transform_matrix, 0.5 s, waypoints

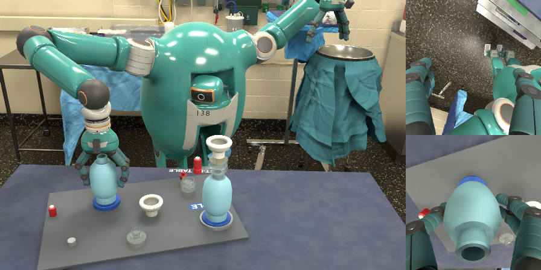R 392 -441 83, 1 1 -100, 39 92 1, 72, tips 0 -46 146, 12 44 147, -12 43 147. L 256 357 360, 0 -1 -100, 0 -100 1, 126, tips 0 75 145, 12 -74 147, -12 -74 147. Base. Camera 1297 -594 647, -81 39 -44, 43 91 1
right matrix: -0.919 0.394 0.009 0.392 0.394 0.919 0.008 -0.441 -0.006 0.011 -1.000 0.083; gripper: 0.072; thumb: 0.000 -0.046 0.146; index: 0.012 0.044 0.147; middle: -0.012 0.043 0.147
left matrix: 1.000 0.001 0.002 0.256 0.001 -1.000 -0.005 0.357 0.002 0.005 -1.000 0.360; gripper: 0.126; thumb: 0.000 0.075 0.145; index: 0.012 -0.074 0.147; middle: -0.012 -0.074 0.147
base: 0.000 0.000 0.000

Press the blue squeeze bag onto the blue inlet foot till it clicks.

right matrix: -0.919 0.394 0.010 0.392 0.394 0.919 0.008 -0.441 -0.006 0.011 -1.000 0.073; thumb: 0.000 -0.045 0.146; index: 0.012 0.045 0.147; middle: -0.012 0.044 0.147
left matrix: 1.000 0.001 0.002 0.256 0.001 -1.000 -0.005 0.356 0.002 0.005 -1.000 0.360
